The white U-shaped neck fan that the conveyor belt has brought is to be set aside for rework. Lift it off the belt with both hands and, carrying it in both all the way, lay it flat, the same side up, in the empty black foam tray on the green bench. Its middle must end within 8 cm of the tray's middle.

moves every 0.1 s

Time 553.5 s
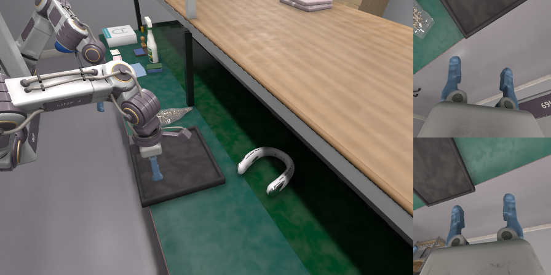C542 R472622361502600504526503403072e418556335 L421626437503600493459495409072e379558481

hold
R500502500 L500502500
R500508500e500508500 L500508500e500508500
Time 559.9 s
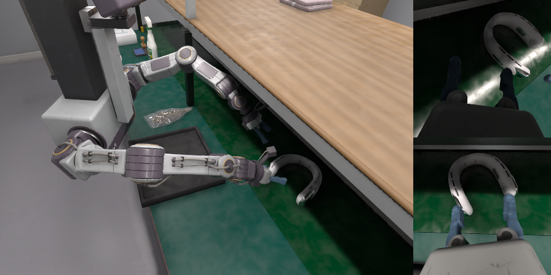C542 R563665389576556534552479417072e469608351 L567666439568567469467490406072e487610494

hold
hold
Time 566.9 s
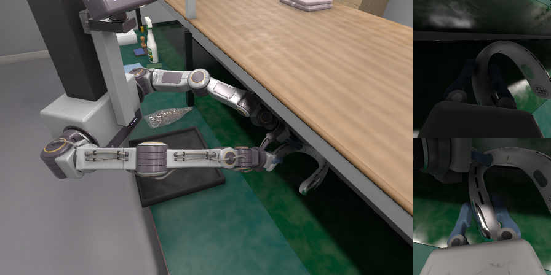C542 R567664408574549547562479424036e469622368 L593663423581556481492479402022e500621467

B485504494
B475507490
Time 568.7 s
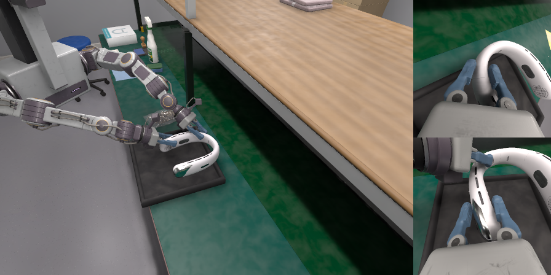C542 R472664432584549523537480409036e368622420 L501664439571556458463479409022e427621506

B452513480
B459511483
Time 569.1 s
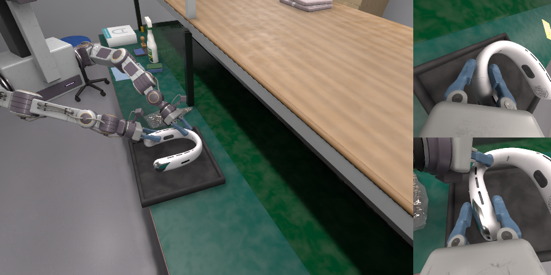C542 R457664439585549519533480408036e353622433 L487664444569556455459479411022e416621515

B483505493
B492502496
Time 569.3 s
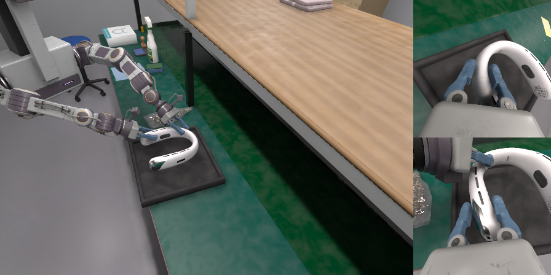C542 R455664440585549519532480407036e349622436 L485664445569556454458479411022e413621517

hold
hold
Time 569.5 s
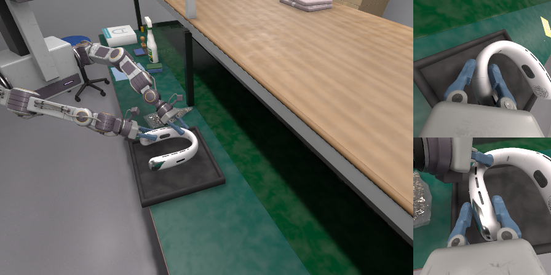C542 R455664439585549518532479407036e349622436 L485663445569556454458479412022e413621517

hold
hold
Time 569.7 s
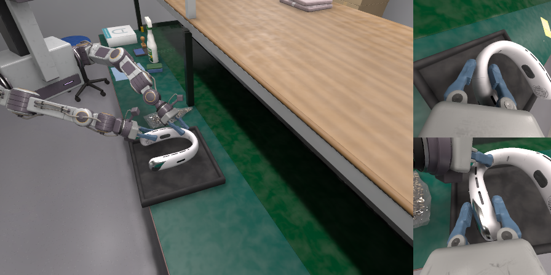C542 R455664439585549518532479407036e349622436 L485663444569556454458479412022e413621517

R501509500500500500500 L502509500500500500500
R503517499 L504517499
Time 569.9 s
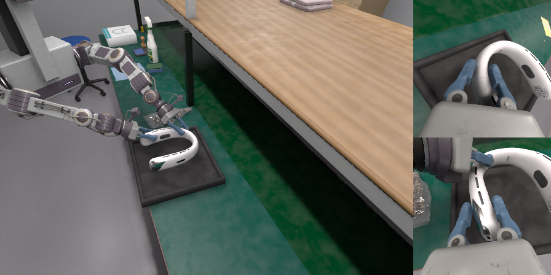C542 R455665439585549519532480408036e349622436 L485665444569556454458479412022e413621517

R505527498 L505527498
R505530498 L505530499
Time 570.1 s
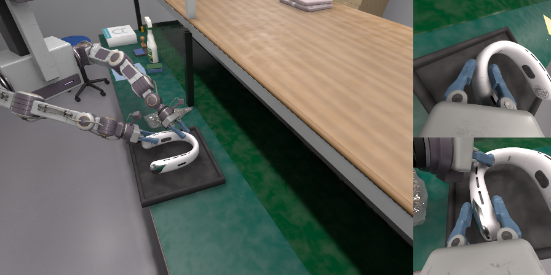C542 R456669439585549520533480408035e350626437 L486669444569556454458480412022e412624516

R504528498 L504528499
R503523498 L503523500
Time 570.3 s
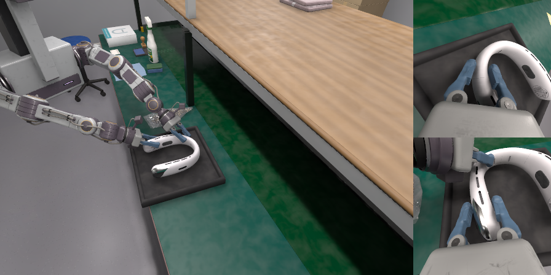C542 R456674439585549520533480408035e351631439 L486674444569556454458480412022e411628514

R502516498 L502516500
R502511499 L501511500
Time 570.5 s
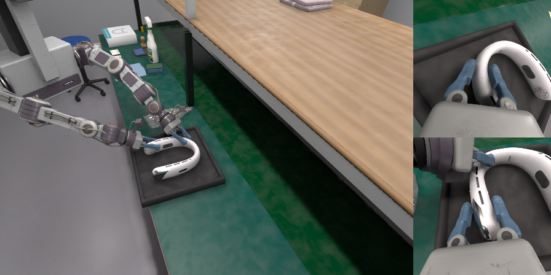C542 R457677439585549520533480408035e351634440 L486676444569556454458480412022e411631513

hold
hold
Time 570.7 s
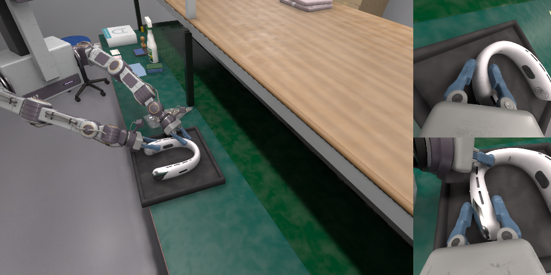C542 R457677439585549520533480408035e351635441 L487677444569556454458480412022e410632513

hold
hold
R501501499499501500529 L500501500500500500529
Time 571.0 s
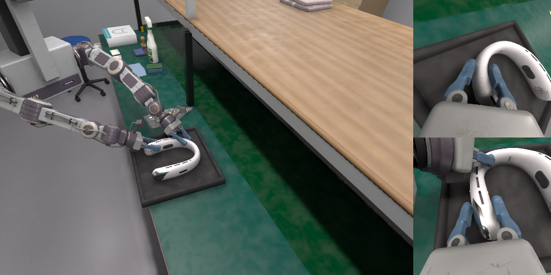C542 R457677439585549520533480408035e351635441 L487677444569556454458480412022e410632513

hold
hold
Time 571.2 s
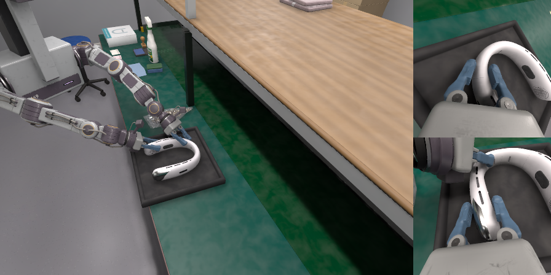C542 R457677439585549519533480408038e351635441 L487677444569556455458480411024e410632513

L500500500
hold
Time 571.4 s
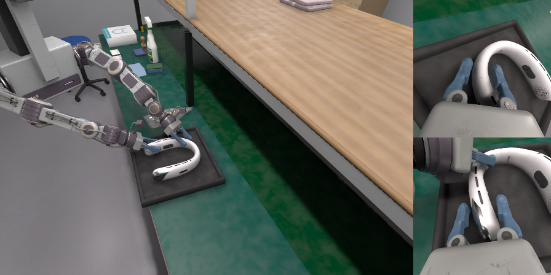C542 R457678439585549519532479408053e351635441 L487677444569556454458480411038e410632513

hold
hold
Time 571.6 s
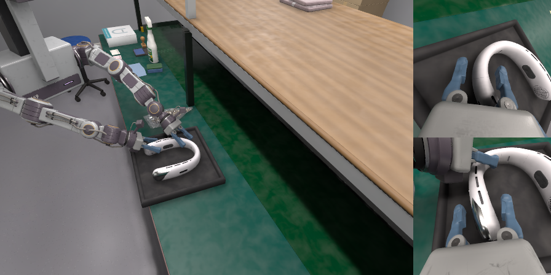C542 R457678439585549519532479408064e351635441 L487677444569556454458480412051e410632513

hold
R499499500 L499499500
R496493499 L496493503
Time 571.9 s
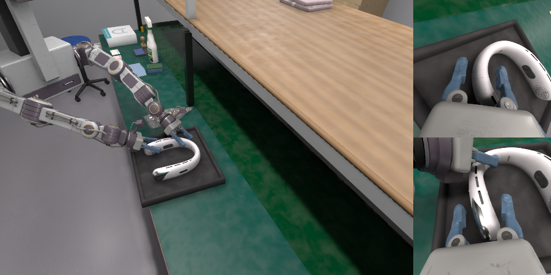C542 R457677439585549519532479408064e351635441 L487677444569556454458480412051e410632513

R491484498 L492484506
R482469496 L486469511
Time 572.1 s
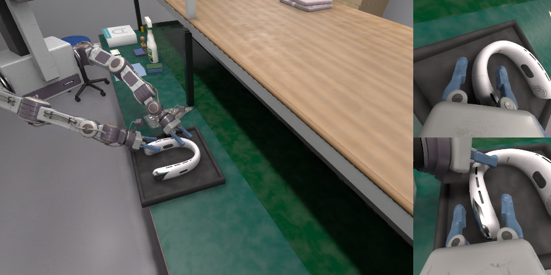C542 R456676439585549518532479408064e350632439 L486676445569556454458480411051e412629516

R474457495501500500508 L479457515500500500521
R469450495 L475450517
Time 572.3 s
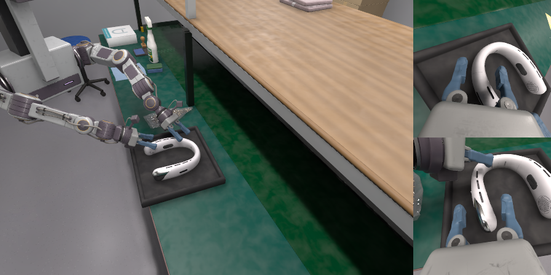C542 R452670438585549518532479408064e347623433 L483669447569556454458480411051e416622521

R470451496 L475451517
R476460498 L480460514
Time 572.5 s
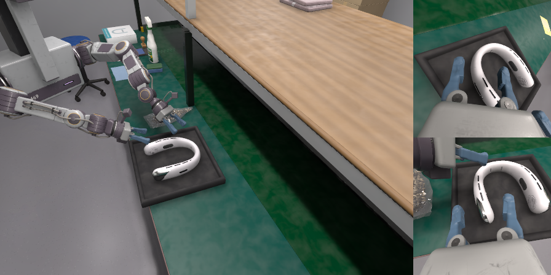C542 R447662437586549518531479407072e342614428 L479661450569556454458479412065e417615527

R483471498 L486471510
R490483499 L492484506
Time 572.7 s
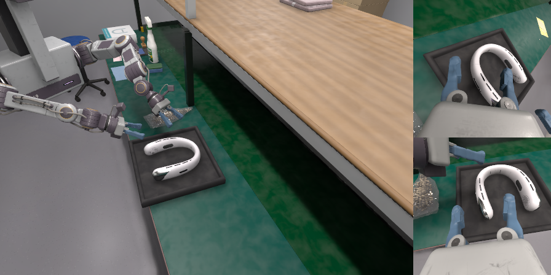C542 R444656437585549518532480407072e339609426 L476656452569556454458479412072e418611531

R495492499500500500500
L499498501500500501500
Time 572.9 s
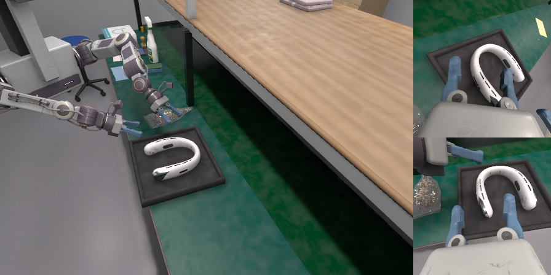C542 R443654437585549519532480407072e338608426 L475654452569556454458480412072e418610531

hold
hold
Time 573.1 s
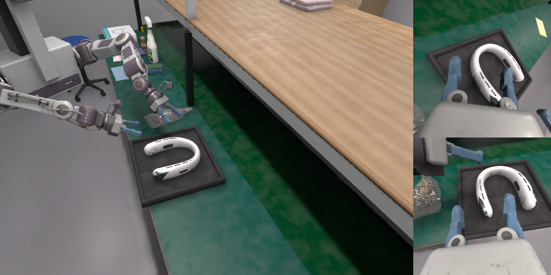C542 R443654437585549518532479407072e337608426 L475654452569556454458479412072e418610531

hold
hold
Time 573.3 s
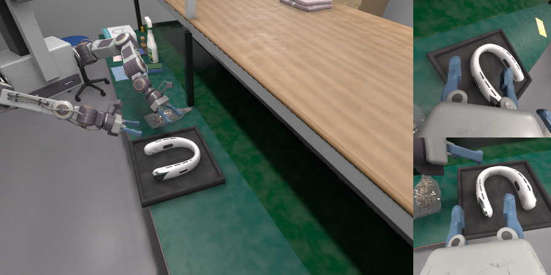C542 R443654437585549518532479407072e337608426 L475654452569556454458479412072e418610531

hold
hold
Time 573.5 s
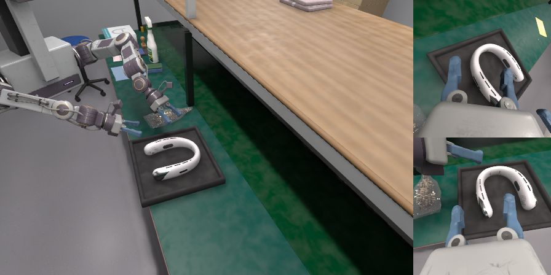C542 R443654437585549518532479407072e337608426 L475654452569556454458479412072e418610531

hold
hold
